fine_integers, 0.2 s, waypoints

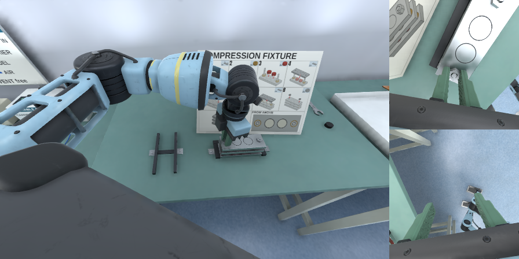R 343 -374 171, 1 0 -100, -87 -49 -1, 68. L 499 58 73, 0 0 -100, -73 -69 0, 16. Base. Head 25 50. Camera 189 32 473, 59 27 -76, 42 -91 0
34322,-37384,17143,-27090,15888,-145,6772,49917,5836,7303,28845,-12421,-27,1610,0,0,0,4315,8694

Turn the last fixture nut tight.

34325,-37373,17172,-27090,15887,-144,6772,49911,5820,7315,28851,-12400,-28,2711,4,12,-4,4299,8694
